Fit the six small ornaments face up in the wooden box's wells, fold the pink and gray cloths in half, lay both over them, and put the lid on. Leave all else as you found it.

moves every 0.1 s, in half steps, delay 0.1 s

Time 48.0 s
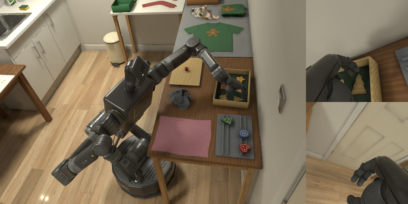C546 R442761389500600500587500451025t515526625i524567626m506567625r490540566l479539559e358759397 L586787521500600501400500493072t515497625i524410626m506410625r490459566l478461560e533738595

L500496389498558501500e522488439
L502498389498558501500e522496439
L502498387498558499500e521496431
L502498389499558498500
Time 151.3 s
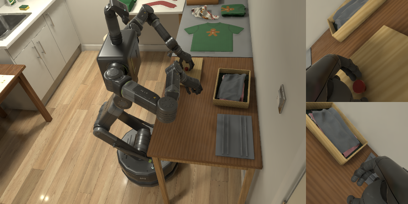C546 R523770523500600500600500500027t515526624i524567625m506568625r490540566l479539560e486717444 L520799617500600500407500536042t515482624i524425625m506424625r490460566l478461559e455716683

Li500504500m500504500
Lt500496500i500504500m500504500
Lt500497500i500504500m500504500
Lt500497500i500504500m500504500
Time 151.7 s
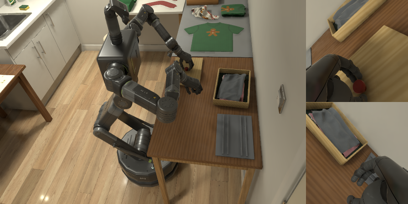C546 R523770523500600500600500500027t515526624i524567625m506568625r490540566l479539560e486717444 L520799617500600500407500536030t515475624i524431625m506430625r490460566l478461559e455716683

Lt500496500i500504500m500504500
Lt500496500i500504500m500504500
Lt500496500i500499500m500499500
Lt500499500i500501500m500501500
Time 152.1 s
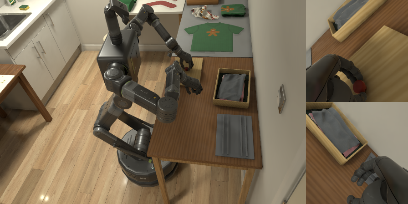C546 R523770523500600500600500500027t515526624i524567625m506568625r490540566l479539560e486717444 L520799617500600500407500536023t515472625i524434625m506433625r490460566l479461559e455716683

Lt501485495i499508498m499508497r500500499l500500499
Lt503471488i498516495m499516494r500500497l501500497
Lt505462481i497521492m499520490
Lr500500497l501499497
Lt505463482i497520492m499520491r500500497l501499497
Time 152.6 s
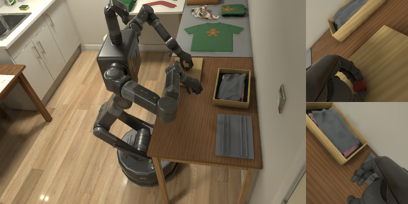C546 R523770523500600500600500500027t515526624i524567625m506568625r490540566l479539560e486717444 L520799617500600500407500536018t515468624i524436625m506435625r490460564l479461557e455716683

Lr500500497
Lr500500497l500500498
hold
L499496498m502518492r500499497l500500498
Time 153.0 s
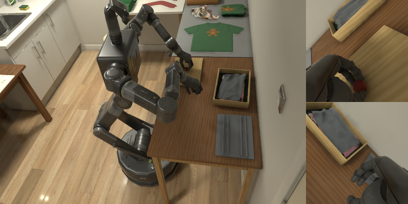C546 R523770523500600500600500500027t515526624i524567625m506568625r490540566l479539560e486717444 L519799617500600500407500536017t515468624i526437625m503437624r490460560l479460554e455716683

L499494498
L499480498
L499460498i495520493r499499499l500499499
L501434496
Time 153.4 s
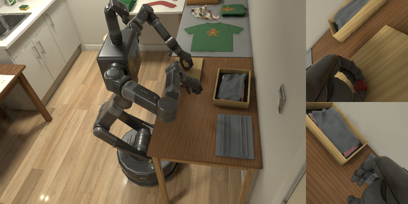C546 R523770523500600500600500500027t515526624i524567625m506568625r490540566l479539560e486717444 L520797617500600500407500536017t516468624i526437625m506436625r490459557l479460552e455715683

L504412493
L521410479500502500500t503463481i494520492r500499499l500499499
L546428459
L568458440500502500500e572546476
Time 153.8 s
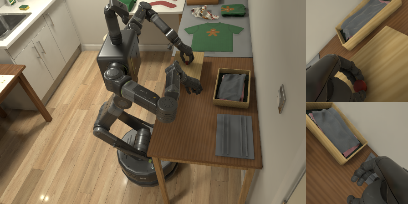C546 R523770523500600500600500500027t515526624i524567625m506568625r490540566l479539560e486717444 L522781614500600500407500537017t516468624i525436625m506436625r490458556l478459551e453711684

L583480429500502500500e595558461
L586492426500504500500
L586498426
L585496427499502498500
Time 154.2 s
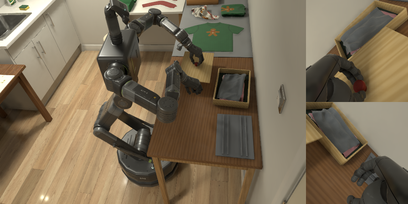C546 R523770523500600500600500500027t515526624i524567625m506568625r490540566l479539560e486717444 L539778601499600500408499538017t515468624i524436625m506436625r490458556l478458551e470721677

L583496427499502498500
L585494427
L585496427501502498500e577520423
L584496425501504498500e574512419
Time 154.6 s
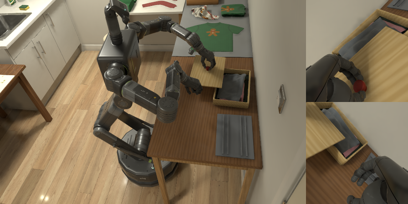C546 R523770523500600500600500500027t515526624i524567625m506568625r490540566l479539560e486717444 L556778586499600500408499540017t515468624i524436625m506436625r490458556l478458551e487730663

L585496427e568508415
L586496426499502498500e563508410
L585494429499502498500e556502408
L583496429499502498500e552498403
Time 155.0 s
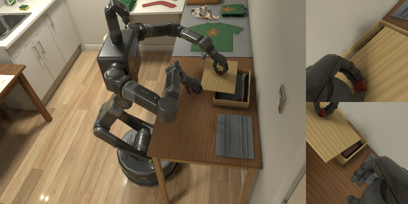C546 R523770522500600500600500500027t515526624i524567625m506568625r490540566l479539560e486717444 L574779571499600500409499542017t515468624i524436625m506436625r490458556l478458551e501732646

L580496432499502498500e545494401
L566502443499502498500e534494412
L545512462
L522514483
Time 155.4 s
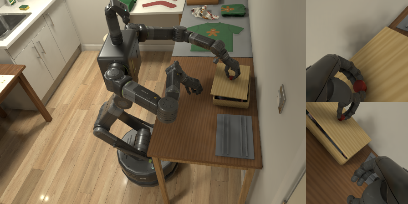C546 R523770522500600500600500500027t515526624i524567625m506568625r490540566l479539560e486717444 L588779558499600500410499543017t515468624i524436625m506436625r490458556l478458551e510731626

L507508496
hold
L499496502499500498500
hold
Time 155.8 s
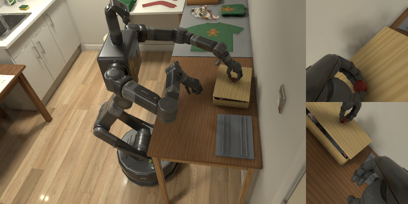C546 R523770522500600500600500500027t515526624i524567625m506568625r490540566l479539560e486717444 L590781557499600500410500543017t515468624i524436625m506436625r490458556l478458551e511732622

L498498501
L499508502
L497518505500498500500
L497520503
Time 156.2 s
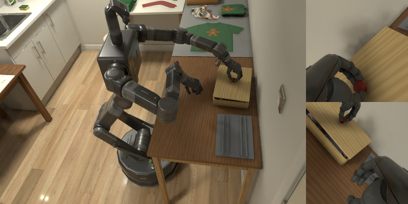C546 R523770522500600500600500500027t515526624i524567625m506568625r490540566l479539560e486717444 L591783558500600500410500543017t515468624i524436625m506436625r490458556l478458551e511732622

L496514501
L496506501
L494506502502498499500
hold
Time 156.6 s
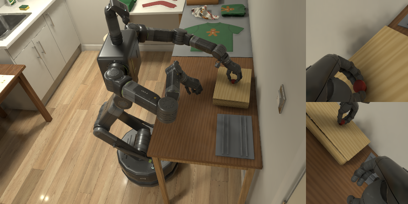C546 R523770522500600500600500500027t515526624i524567625m506568625r490540566l479539560e486717444 L590785558501600500409501542017t515468624i524436625m506436625r490458556l478458551e511734622

L494506502
L492508502
R498498501
L495512504t504464482i496522491r500499500
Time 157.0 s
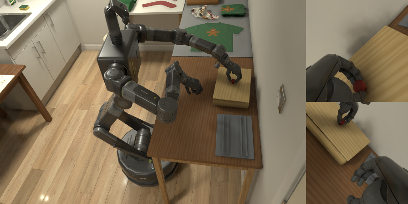C546 R523770522500600500600500500027t515526624i524567625m506568625r490540566l479539560e486717444 L590786558501600500409501542017t515468624i524436625m506436625r490458556l478458551e510734622

L496508501
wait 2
L498504501
L499502502
L499500502501502502500
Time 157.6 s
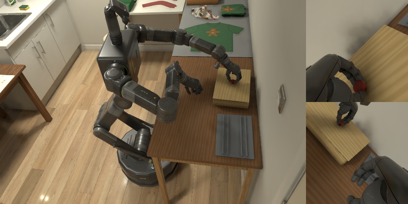C546 R523770522500600500600500500027t515526624i524567625m506568625r490540566l479539560e486717444 L590786558501600500409501542018t515469624i524436625m506436625r490457556l478458551e510734622

L499498502
L499498504
L499498504
L500500506
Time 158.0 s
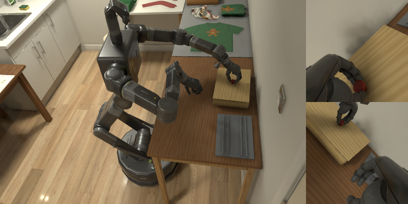C546 R523770522500600500600500500027t515526624i524567625m506568625r490540566l479539560e486717444 L590786558500600500409500542018t515469624i524436625m506436625r490457556l478458551e510734622

L499502504
L499504502
L499508502
hold
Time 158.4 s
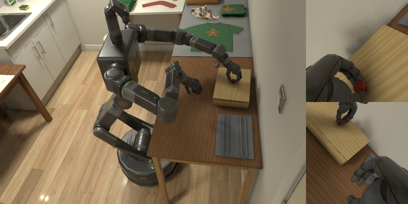C546 R523770522500600500600500500027t515526624i524567625m506568625r490540566l479539560e486717444 L590786559500600500409500542018t515469624i524436625m506436625r490457556l478458551e510734622

L496508501
hold
hold
L498502499t501480493i498511496m500509496
Lt500501500i500501500m500501500
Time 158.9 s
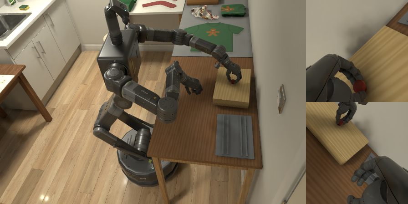C546 R523770522500600500600500500027t515526624i524567625m506568625r490540566l479539560e486717444 L590787559500600500409500542018t515469624i524436625m506436625r490457556l478458551e510735622

Li500499500m500499500
Lt500501500i500498500m500498500
L496502501t500501500i500498500m500498500
Lt500501500i500498500m500498500
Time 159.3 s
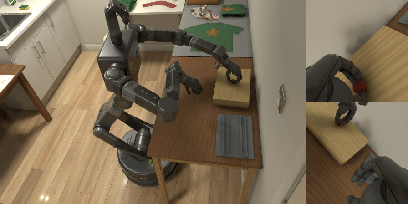C546 R523770522500600500600500500027t515526624i524567625m506568625r490540566l479539560e486717444 L590788559500600500409500543024t515472624i524433625m506433625r490457556l478458551e510735622

Lt500509500i499491500m501492500r500501502l500501503
Lt500513500i499486500m501486500r500502506
Lt500510500i500491500m501490500r500501505l501502506
Li500497500m500497500l500501504
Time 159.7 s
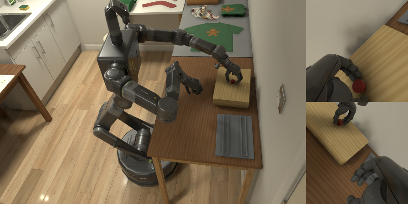C546 R523770522500600500600500500027t515526624i524567625m506568625r490540566l479539560e486717444 L590788559500600500409500543044t515481624i523423626m506423625r490459560l478459553e510735622

Li500501500r500500502l500500503
Lr500500502l500500502
L498486499
L498464499r500500502
L497442503l501500501
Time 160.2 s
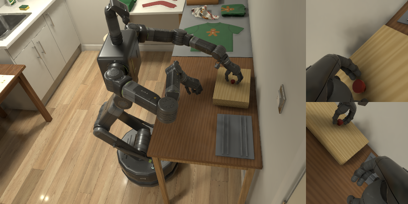C546 R523770522500600500600500500027t515526624i524567625m506568625r490540566l479539560e486717444 L590787559500600500409500543047t515484624i523422625m506422625r490459563l478460558e510735622

L490424507
L473430523r500501501e496470543
L451446546l500501501
L432468566r500501501
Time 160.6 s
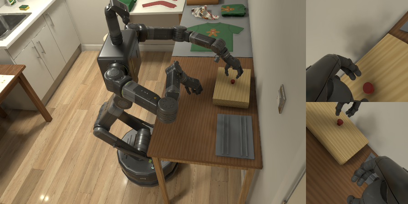C546 R523770522500600500600500500027t515526624i524567625m506568625r490540566l479539560e486717444 L587773562500600500409500542047t515484624i523422625m506422625r490459565l479460559e509729631

L422478575
L419480577
L418482575
L421484572
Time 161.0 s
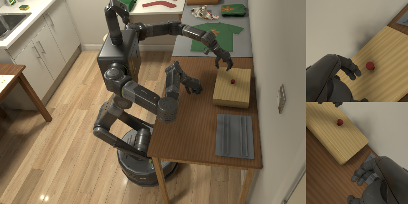C546 R523770522500600500600500500027t515526624i524567625m506568625r490540566l479539560e486717444 L574769575501600500409501542047t515484624i523422625m506422625r490460566l479461560e502728646

L424486569e438480579
L436486559
L449490545
L468492526
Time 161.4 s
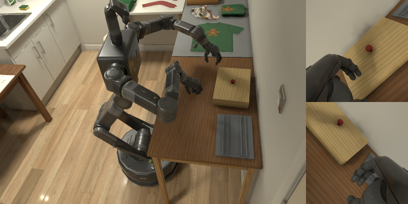C546 R523770523500600500600500500027t515526624i524567625m506568625r490540566l479539560e486717444 L560766589501600500409500542047t515484624i523422625m506422625r490460566l479461560e490725662

L484496511
hold
hold
hold
